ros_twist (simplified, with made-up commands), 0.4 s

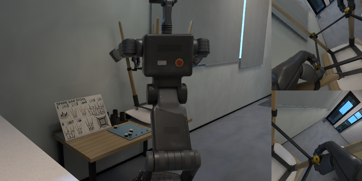R 655 -197 1048, 0 -3 -100, 74 -68 3, 23, tips 5 30 123, 25 64 125, 7 71 125, -10 41 58, -22 40 54. L 686 144 1046, 0 4 -100, -80 60 2, 16, tips 30 -35 122, 24 -67 125, 4 -65 124, -9 -41 58, -22 -40 52. Base. Camera -1428 278 1266, 98 -6 -21, -6 -100 0

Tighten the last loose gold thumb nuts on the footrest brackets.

right_twist: {linear: {x: -0.003, y: -0.001, z: -0.001}, angular: {x: 0.00, y: 0.06, z: 1.40}}
right_gripper: {position: 0.031}
right_thumb: {thumb_x: -0.002, thumb_y: -0.010, thumb_z: 0.000}
right_index: {index_x: 0.001, index_y: 0.013, index_z: 0.001}
right_middle: {middle_x: 0.000, middle_y: 0.012, middle_z: 0.002}
right_ring: {ring_x: 0.000, ring_y: 0.000, ring_z: 0.000}
right_little: {little_x: 0.000, little_y: 0.000, little_z: 0.000}
left_twist: {linear: {x: -0.002, y: 0.000, z: 0.000}, angular: {x: 0.00, y: -0.05, z: 1.40}}
left_gripper: {position: 0.024}
left_thumb: {thumb_x: 0.000, thumb_y: 0.009, thumb_z: 0.000}
left_index: {index_x: -0.001, index_y: -0.006, index_z: 0.000}
left_middle: {middle_x: 0.000, middle_y: -0.012, middle_z: 0.000}
left_ring: {ring_x: 0.000, ring_y: 0.000, ring_z: 0.000}
left_little: {little_x: 0.000, little_y: 0.000, little_z: 0.000}
cmd_vel: {linear: {x: 0.000, y: 0.000}, angular: {z: 0.000}}
